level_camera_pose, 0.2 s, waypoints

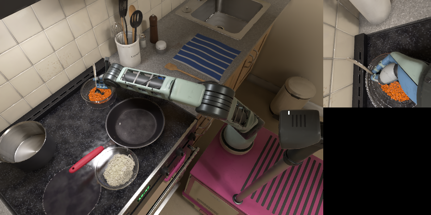R -324 780 714, -92 33 20, 38 77 51, 0, tips 12 32 104, 17 43 105, 4 44 105, -10 44 102, -23 41 92. Camera 857, 0 82 57, 100 0 0
R419695429408533520538577551000t500500500i500500500m500500500r500500500l500500500

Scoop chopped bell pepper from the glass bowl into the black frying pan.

R419696427407532517536582545001t502514495i500490496m500498499r500498500l500501500
